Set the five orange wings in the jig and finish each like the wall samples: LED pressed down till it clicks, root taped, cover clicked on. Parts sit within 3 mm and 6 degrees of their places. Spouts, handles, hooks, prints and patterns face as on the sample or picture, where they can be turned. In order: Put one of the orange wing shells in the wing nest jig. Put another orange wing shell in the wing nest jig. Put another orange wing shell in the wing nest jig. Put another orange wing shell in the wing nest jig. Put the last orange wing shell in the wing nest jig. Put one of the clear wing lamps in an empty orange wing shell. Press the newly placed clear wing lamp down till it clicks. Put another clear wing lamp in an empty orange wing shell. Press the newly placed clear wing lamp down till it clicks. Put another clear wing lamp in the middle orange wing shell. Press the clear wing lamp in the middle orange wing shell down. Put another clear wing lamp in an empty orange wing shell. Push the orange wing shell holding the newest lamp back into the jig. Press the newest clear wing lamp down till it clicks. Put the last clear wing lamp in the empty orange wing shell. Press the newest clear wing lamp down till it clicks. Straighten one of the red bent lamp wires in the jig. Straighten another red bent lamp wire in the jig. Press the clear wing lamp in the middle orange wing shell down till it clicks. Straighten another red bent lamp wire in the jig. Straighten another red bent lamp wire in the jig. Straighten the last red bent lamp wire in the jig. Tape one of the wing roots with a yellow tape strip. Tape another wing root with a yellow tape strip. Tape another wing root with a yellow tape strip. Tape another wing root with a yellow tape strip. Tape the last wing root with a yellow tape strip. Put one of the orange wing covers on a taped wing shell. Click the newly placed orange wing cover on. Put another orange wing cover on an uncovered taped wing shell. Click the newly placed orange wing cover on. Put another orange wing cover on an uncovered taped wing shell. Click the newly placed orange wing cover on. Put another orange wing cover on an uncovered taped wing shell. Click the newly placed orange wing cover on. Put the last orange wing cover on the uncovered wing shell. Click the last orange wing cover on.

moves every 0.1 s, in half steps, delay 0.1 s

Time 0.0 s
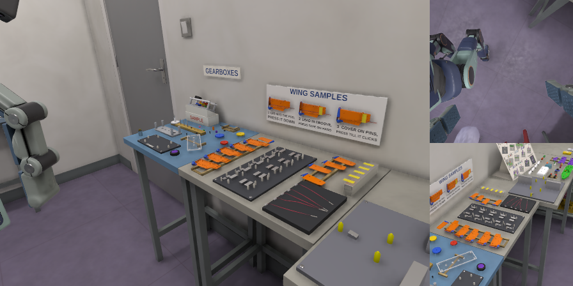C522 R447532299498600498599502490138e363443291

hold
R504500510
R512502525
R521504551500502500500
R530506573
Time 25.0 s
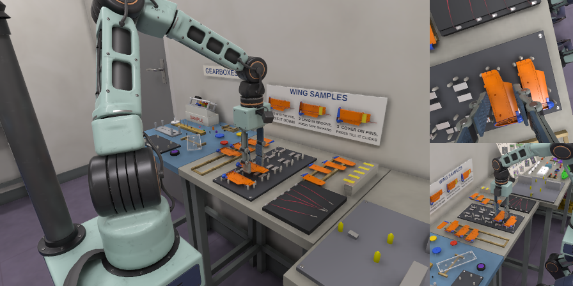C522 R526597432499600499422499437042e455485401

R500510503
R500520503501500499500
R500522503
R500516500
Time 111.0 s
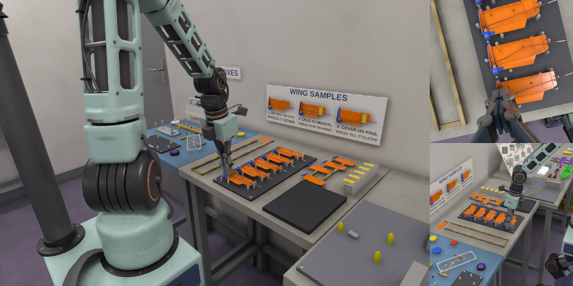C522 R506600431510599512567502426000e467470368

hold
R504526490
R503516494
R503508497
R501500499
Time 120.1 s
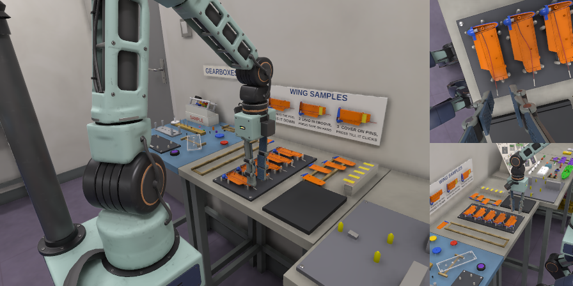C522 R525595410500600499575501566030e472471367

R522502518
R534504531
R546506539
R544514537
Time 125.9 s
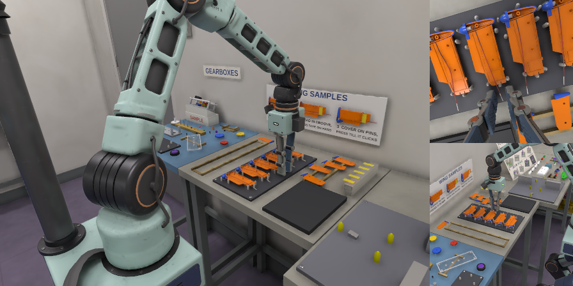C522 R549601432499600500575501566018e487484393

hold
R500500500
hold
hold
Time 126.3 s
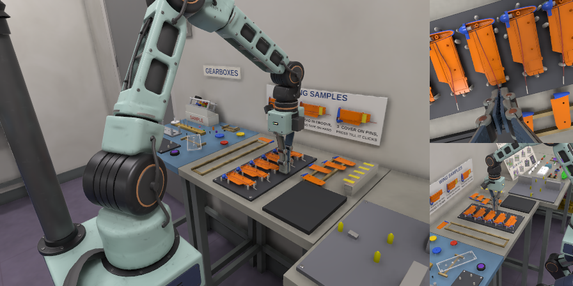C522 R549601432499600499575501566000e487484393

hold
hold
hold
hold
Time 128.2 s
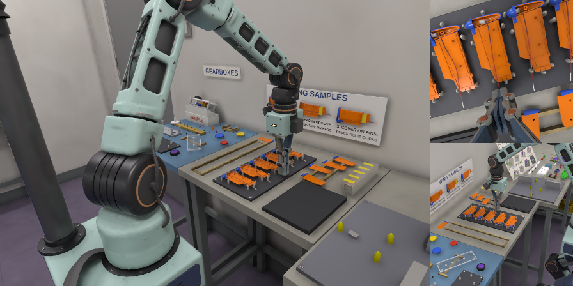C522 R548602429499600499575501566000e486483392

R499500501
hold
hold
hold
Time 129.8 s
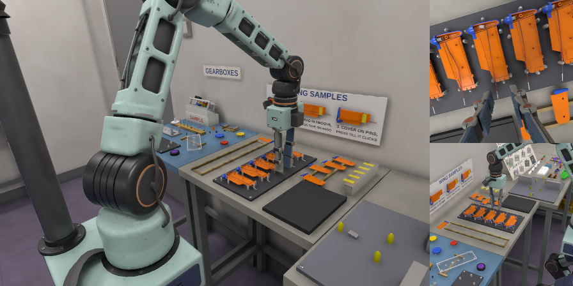C522 R548596431499600500575501566030e485482390

R500498500
hold
hold
R497500503500506500481
R496500507501514501500
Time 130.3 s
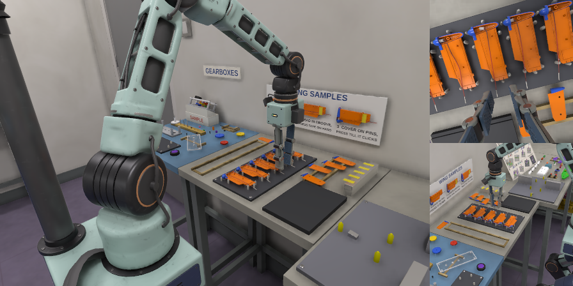C522 R548595431499600500575501566030e485482390

R492500511501522501500
R489500514504528501500
R486498517504532501500
R488498519504536501500
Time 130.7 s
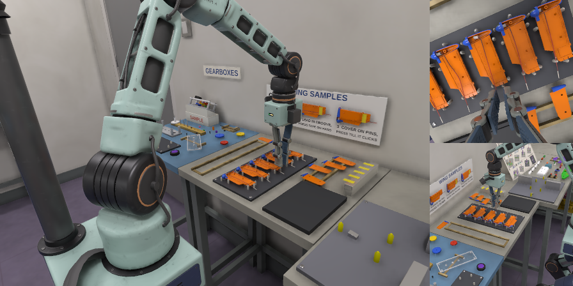C522 R547595433498600502584501554011e484482391

R486500520506536503500
R486500517506536503500
R486498517504536501500e483500506
R486498520504536501500
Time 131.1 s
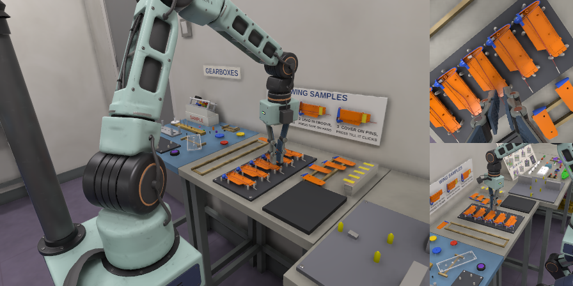C522 R544595437498600506596501529011e482481391

R486498520506534500500
R488498519506534500500
R486498517506536500500
R486498517506536500500
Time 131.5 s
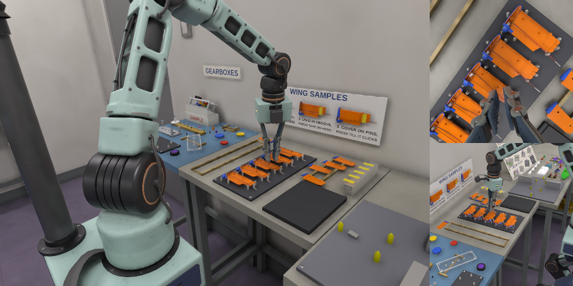C522 R541594441499600510600500502011e478481392

R488498519506534500500
R488498519506534500500
R485498519506536500500
R485498519504536499500
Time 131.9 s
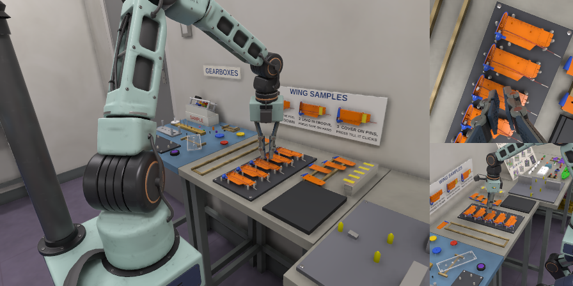C522 R538594445503599513597501475011e475480391

R488498519504534499500
R488500519506534497500e472502509
R486498517504536496500e469502509
R485498519503536497500e473502508
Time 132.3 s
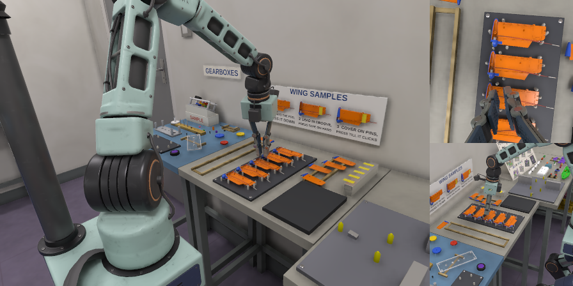C522 R535594449508598515587501450011e470480392

R489498517504534499500e475504509
R490498516504530496500e475504509
R490498513503522497500e479502507
R493500507501516499500
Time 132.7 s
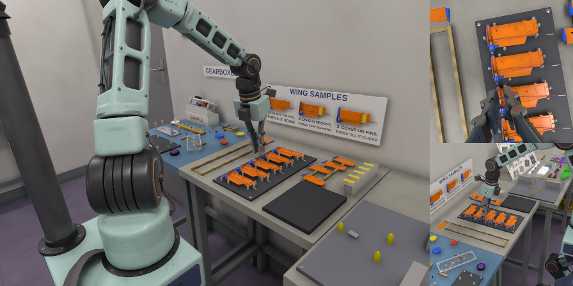C522 R532593453514598515571500430011e464480394

hold
R499500501
hold
hold
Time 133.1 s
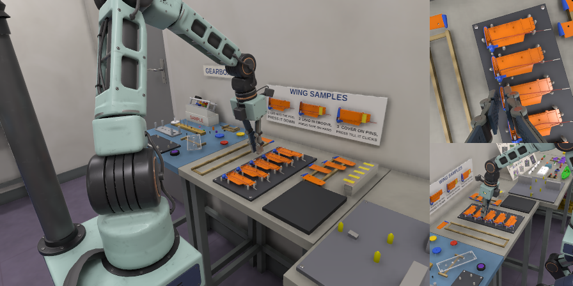C522 R531593454516598514566500425011e462481395

R497508497503504494500
R494516494504506490500
R490520493504508487500
R493520493505508489500
R496518496504504493500
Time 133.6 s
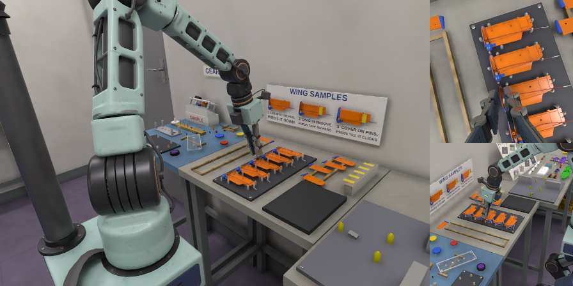C522 R530596453523596516563498422011e458480394

R500514497501502496500
hold
hold
hold
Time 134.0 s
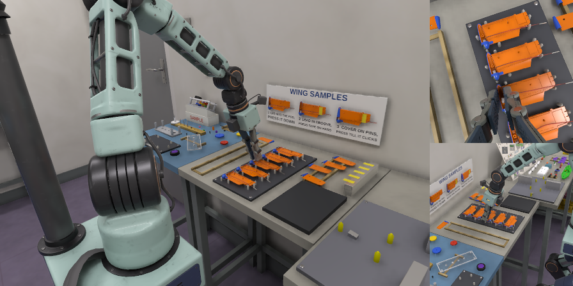C522 R529599453527595517561497421011e457481394

R500500500500500500489
R500502500
hold
hold
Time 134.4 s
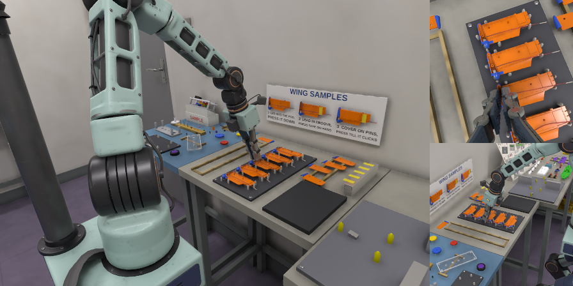C522 R529599453527595517561497421004e457481395

hold
hold
hold
hold
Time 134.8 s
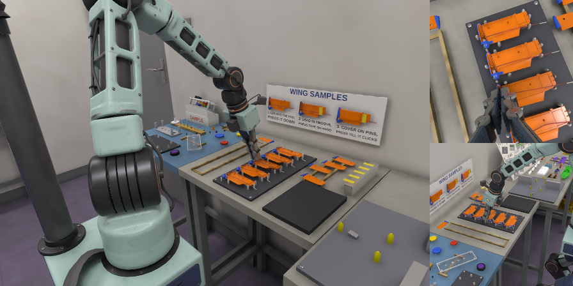C522 R529599452527595517561497421002e457481395

hold
hold
R500500500
R500496500
R500494500
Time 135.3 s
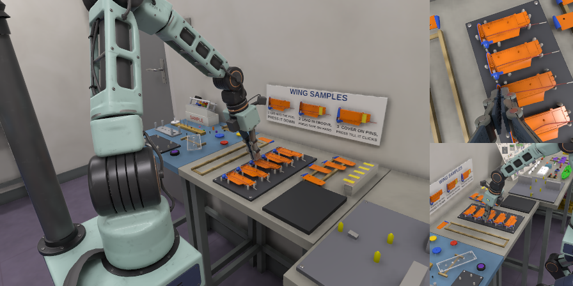C522 R529599452527595517561497421002e457481395

hold
hold
hold
R496502496499494501500
R493502493497490503500
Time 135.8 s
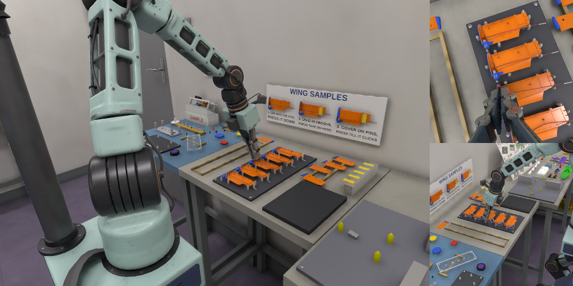C522 R529598452527595517561497421002e456481394

R494504492499492501500
R496506496499494501500
hold
R500500500500500500500
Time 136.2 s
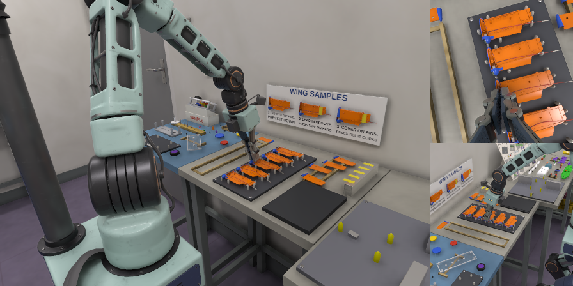C522 R528599451525595518566497425002e458480393

hold
hold
R500500500500500500510
R500500500500500500504
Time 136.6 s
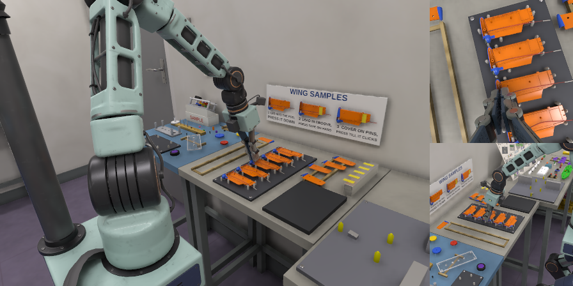C522 R528599451525595518566497425002e458480393

hold
hold
R500500500499500501500
R501496501496500504500
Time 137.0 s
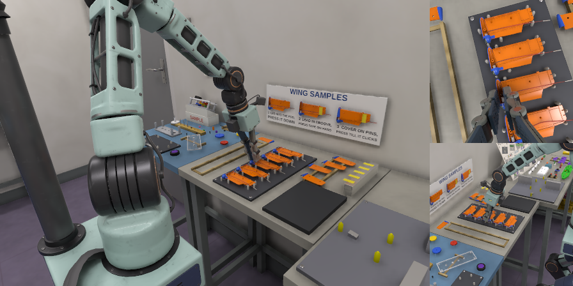C522 R528599451525595518566497425010e458480393

R503494503492500506500
R503496503490500507500
R501498504492502506500
hold
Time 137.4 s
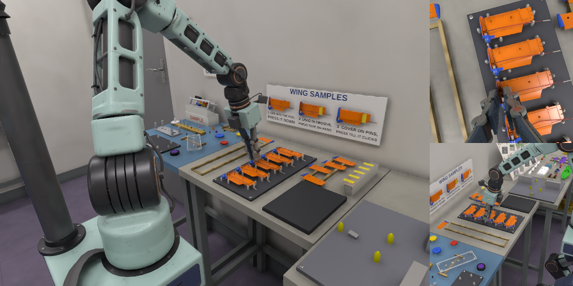C522 R528598451521597512566496425010e459481395

R500500500
hold
hold
hold
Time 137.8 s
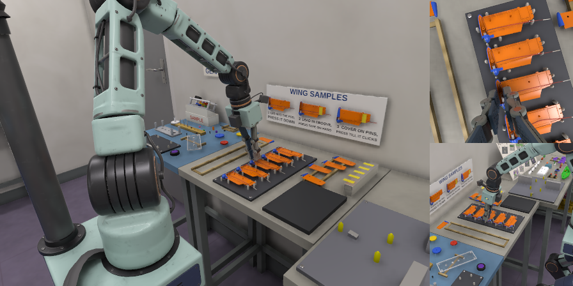C522 R529598452520597510565495425010e459482397

hold
hold
hold
R501500501500504506490
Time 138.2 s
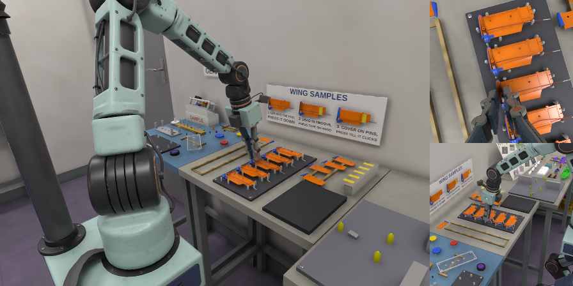C522 R528598452520597511565495425010e459482396

R504502501499506510500
R506502500499508513500
R503502500500508511500
R503500500500506506500
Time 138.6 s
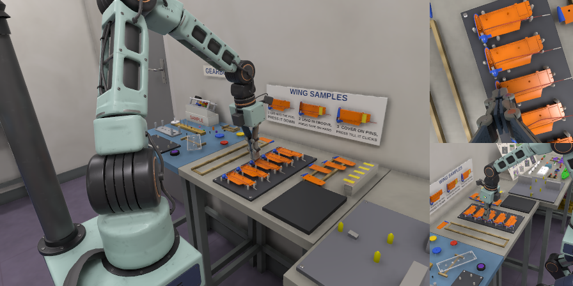C522 R529598452513599509562499421000e462483398

hold
R500504500
R499508499
R499508499500496500500
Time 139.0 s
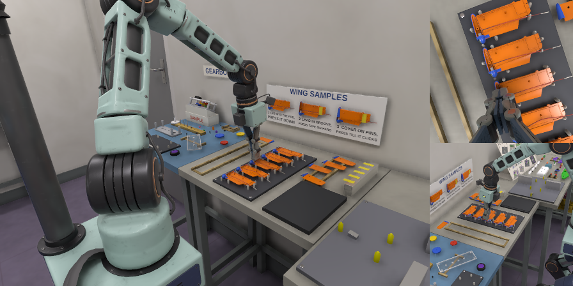C522 R529599452512599509560500420000e463483399

R497506500500492500500
R497506500500486500500
R496506499500480500500
R496508499500482500500
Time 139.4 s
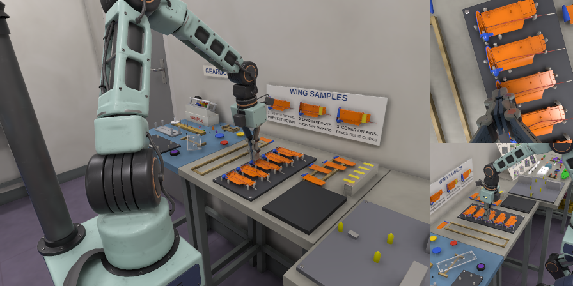C522 R529599452511599510566500425000e464483398

R497512497499486501500
R500518494
R503524491
R505534489
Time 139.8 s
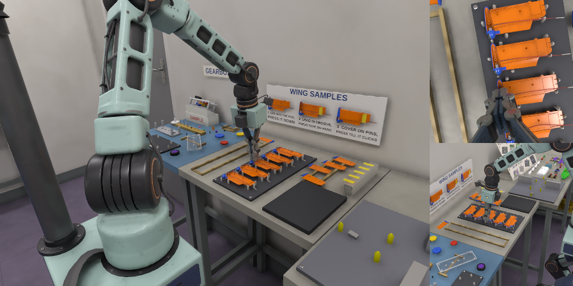C522 R529600452510599511572501431000e465482397

R507544487
R505546486
hold
R503504503500500500500
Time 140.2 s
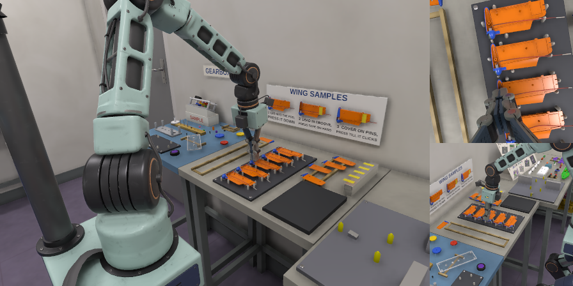C522 R529600452509599513572502431000e466482397

hold
hold
hold
hold
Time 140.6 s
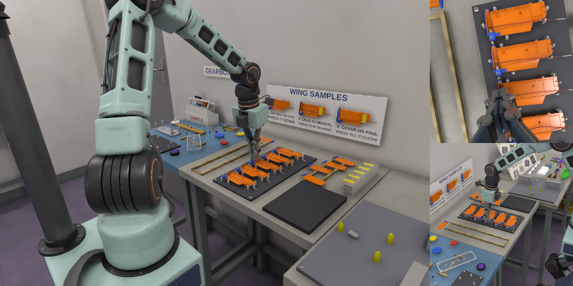C522 R529600452509599513572503431000e466482397

hold
R501504499
R500500500
R501500499499500499510
R500498497500504497504
R499498499500506494500
